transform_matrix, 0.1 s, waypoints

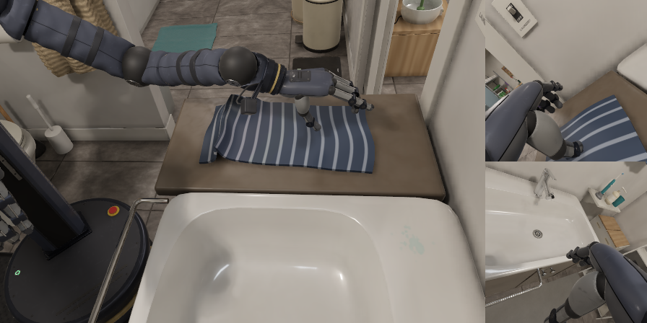R 555 98 1092, 0 0 -100, 100 0 0, 96, tips 15 -12 123, 21 106 124, 4 106 125, -13 107 122, -28 104 102. L 613 641 906, 33 33 -88, -62 -63 -47, 82, tips 15 -7 124, 23 -120 118, 5 -88 125, -13 -86 122, -28 -89 109. Camera 980 195 1434, -58 34 -74, 61 78 -12
right matrix: 0.000 1.000 0.001 0.555 1.000 0.000 0.004 0.098 0.004 0.001 -1.000 1.092; gripper: 0.096; thumb: 0.015 -0.012 0.123; index: 0.021 0.106 0.124; middle: 0.004 0.106 0.125; ring: -0.013 0.107 0.122; little: -0.028 0.104 0.102
left matrix: 0.708 -0.624 0.329 0.613 -0.706 -0.626 0.333 0.641 -0.002 -0.468 -0.884 0.906; gripper: 0.082; thumb: 0.015 -0.007 0.124; index: 0.023 -0.120 0.118; middle: 0.005 -0.088 0.125; ring: -0.013 -0.086 0.122; little: -0.028 -0.089 0.109

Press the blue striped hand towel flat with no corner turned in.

right matrix: 0.001 1.000 0.002 0.552 1.000 -0.001 0.000 0.102 0.000 0.002 -1.000 1.092
left matrix: 0.709 -0.626 0.326 0.608 -0.706 -0.627 0.331 0.648 -0.003 -0.464 -0.886 0.903; gripper: 0.081; index: 0.022 -0.120 0.118; middle: 0.005 -0.089 0.126; little: -0.029 -0.089 0.110
